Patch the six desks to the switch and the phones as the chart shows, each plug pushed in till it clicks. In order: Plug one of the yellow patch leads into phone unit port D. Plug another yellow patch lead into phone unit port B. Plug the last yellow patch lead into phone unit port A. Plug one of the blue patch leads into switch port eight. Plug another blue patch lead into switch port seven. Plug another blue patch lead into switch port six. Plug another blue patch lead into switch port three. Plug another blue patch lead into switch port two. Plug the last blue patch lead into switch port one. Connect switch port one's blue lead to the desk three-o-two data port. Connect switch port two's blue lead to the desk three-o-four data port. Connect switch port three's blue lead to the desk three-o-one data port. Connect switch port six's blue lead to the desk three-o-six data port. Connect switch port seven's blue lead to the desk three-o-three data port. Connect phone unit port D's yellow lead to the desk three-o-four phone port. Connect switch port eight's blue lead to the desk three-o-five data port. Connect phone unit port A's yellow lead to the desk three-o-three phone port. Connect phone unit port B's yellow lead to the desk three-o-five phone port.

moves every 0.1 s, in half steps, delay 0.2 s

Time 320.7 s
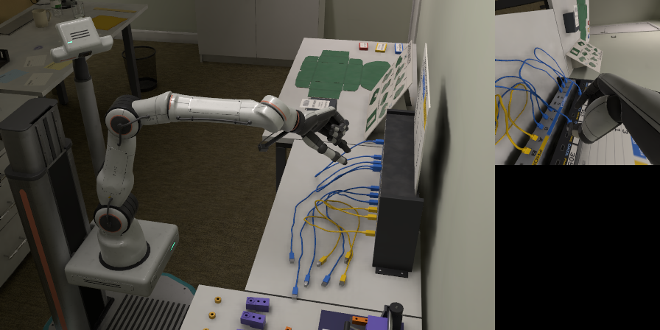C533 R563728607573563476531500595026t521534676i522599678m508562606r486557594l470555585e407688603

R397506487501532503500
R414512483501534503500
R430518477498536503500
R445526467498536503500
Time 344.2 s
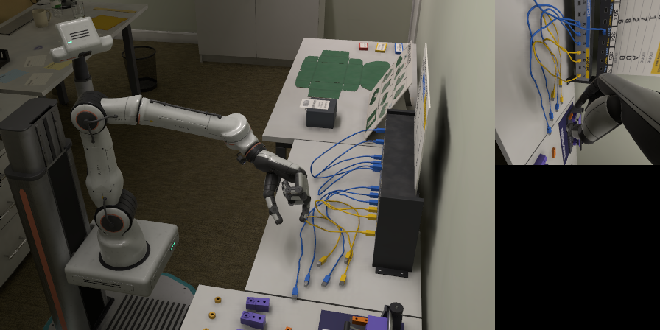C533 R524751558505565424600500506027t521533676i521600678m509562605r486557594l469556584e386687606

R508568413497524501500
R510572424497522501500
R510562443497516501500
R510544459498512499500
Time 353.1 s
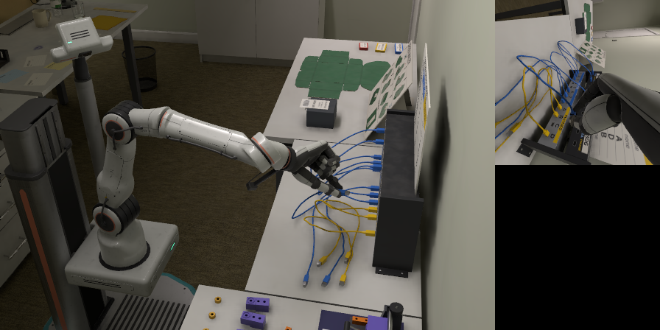C533 R556736574574564481524500597000t522553676i522583679m509565588r486561580l469559572e410690596

hold
R503498499
R519498496
R540498490503500499500
R561498482
R567498481504498498500t501510497i502489496m500500501
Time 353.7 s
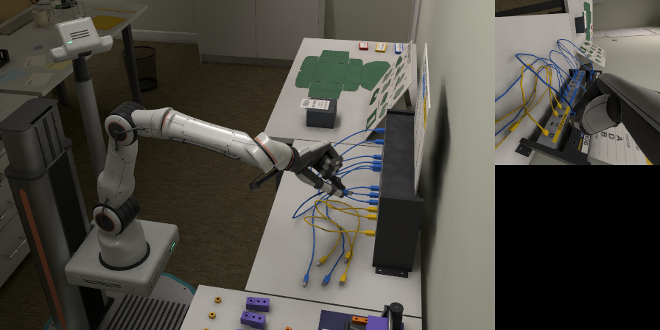C533 R560736574574565482524500597000t522553676i522583679m509565588r486561579l469559572e412690595

R556498486t501509497i502490497
R537496490502500497500t501511496i502488496
R514494497t501514496i502486496
Ri502487496
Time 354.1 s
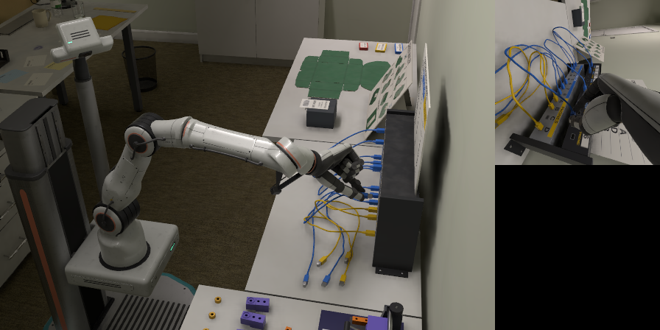C533 R573736570574565484524497597000t522553676i523583678m510565589r486561580l469559572e426696589

Rt501508498i501491497m500500499
hold
R500498500
R507498497
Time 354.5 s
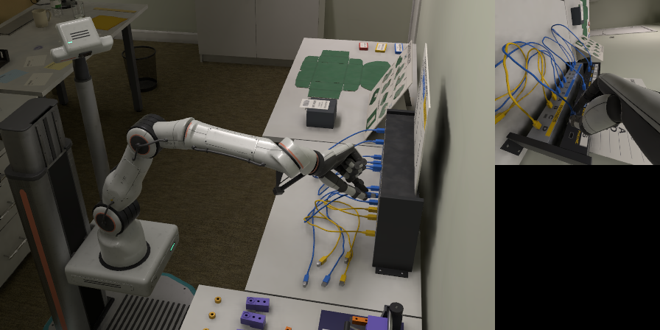C533 R574736570575565484524497597000t522553677i523583678m510565589r486561580l469559572e427697589

R510498495501500498500
R510500495
R509498496
R508496498
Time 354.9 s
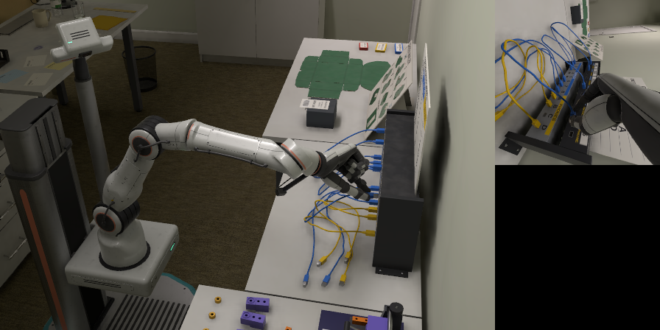C533 R576736569575564484524496597000t522553677i522583678m510565588r486561579l469559572e429698588

R506498499
Rt501510497
Rt501512496i502488496m500500501
Rt501514496i502486496
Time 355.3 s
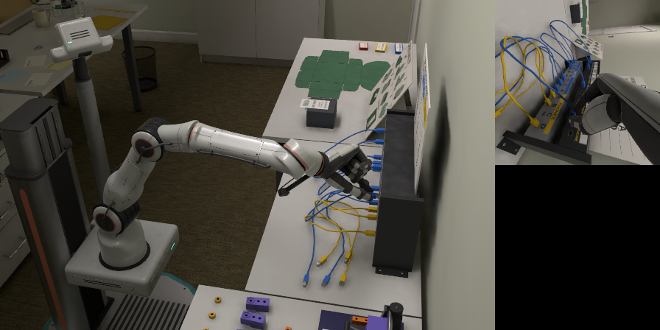C533 R577736569575564484524496597000t522553677i522583678m510565588r486561580l469559572e430699587

Rt501515495i503484495
Rt501518494i503481494
R504500498t501519493i503480492
R507500497i503480493
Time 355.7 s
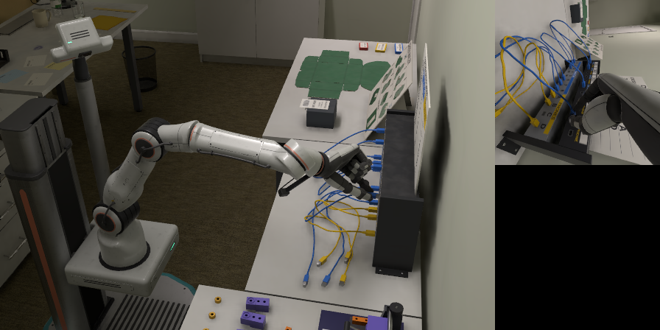C533 R577736569575564484524496597000t522553676i523583678m510564589r486561580l469559572e430699587

R507500497
R507500497
R504500498
hold
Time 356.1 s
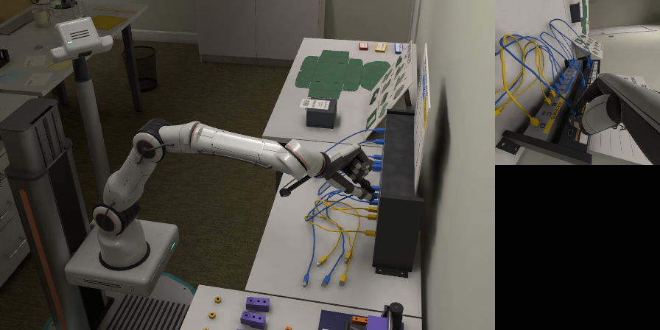C533 R578736569575564484524496597000t522554676i523583678m510565589r486561580l469559572e431700587

hold
R506502499
R507502497
hold
hold
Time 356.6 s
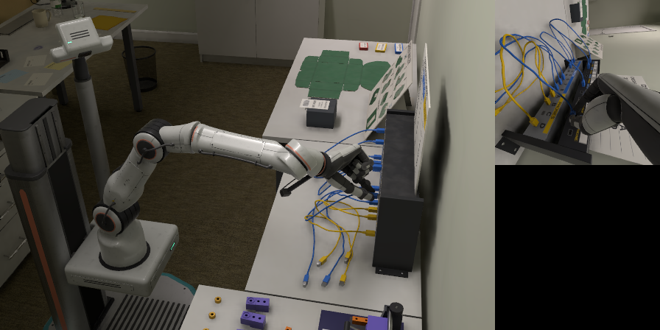C533 R579736569575564484524496597000t523554676i523583678m510565589r486561580l469559572e432700587

hold
R502502497t500513496i502485495
Rt500504499i501495499
Rt500499500i500501500
Rt500499500i500501500
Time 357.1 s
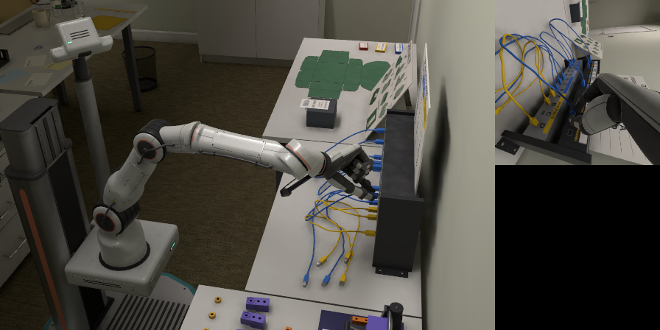C533 R579736569575564484524496597000t523554676i523583678m510565589r486561579l469559572e432700587

Rt500498500i500502500
Rt500498500i500502500
R497498501t500497500i499503500
hold
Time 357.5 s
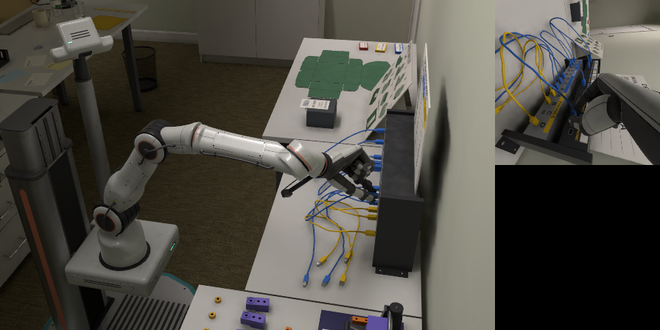C533 R579736568575564484524496597003t523551676i523586679m510565589r486561580l469559572e432701587

Rt500497500i499500500m500500503r500499502l500499502
Rt499498500m499498509r500499505l501497508
R497498501t499498500i500499499m499499506r500498505l500498505
R489500502499500502500m499498509r500497509l501497505
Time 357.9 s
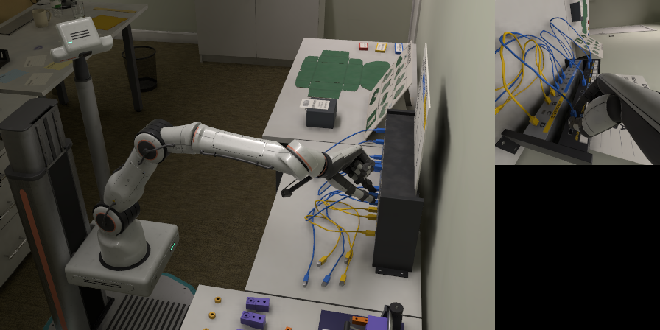C533 R579736568575564484524496597007t522548676i522588679m510564591r486560581l469559573e432700587

R480502506496500502500t499502500i500495499m500499509r500497510l501499507
R477502507494500501500t499504500i500496500
R480500506494500501500t500504500i500496500
R486502503t500504500i500496500
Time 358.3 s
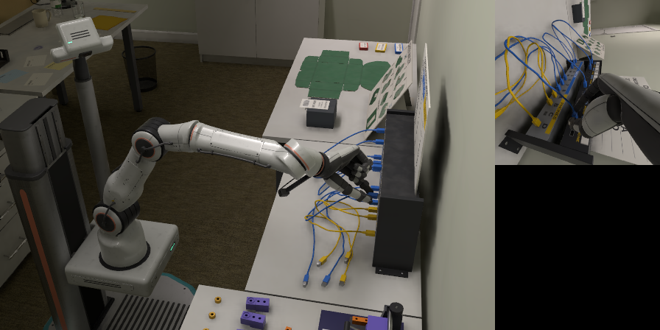C533 R577737569575564483524498597004t521548676i522585678m509562603r486557592l470555582e430699588

Rt500503500i500496500
R500498500t500503500i500496500
Rt500503500i501495500
Rt500503500i500501500
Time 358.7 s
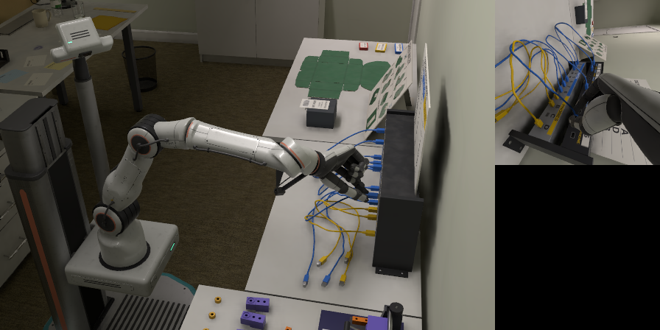C533 R575737569574564482524500597000t521553676i523581678m509562605r486557594l470556585e428697589

Rt500502499i500497499r500500499
Rt501511497i502488496m500500497r500501497l500500497
Rt501517494i503480493m500499495r500500496l501500496
Rt502519493i504479492r500500496l501501496
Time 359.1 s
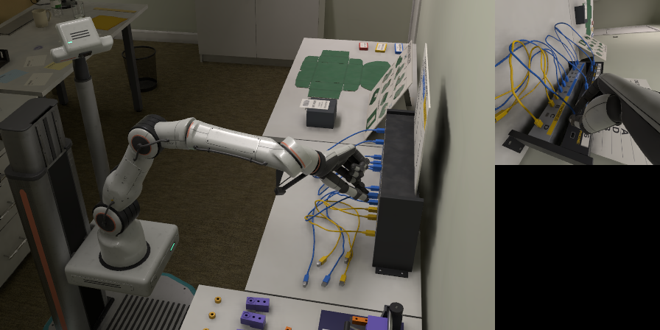C533 R575737569574565482524500597000t521554676i523580678m509562605r486557594l470556585e428698589

Rt502519493m500500495r500500496l501501496
Rm500500495r500500496l501501496
R500496500r500500496
R506496499m500500496r500501496l500501497
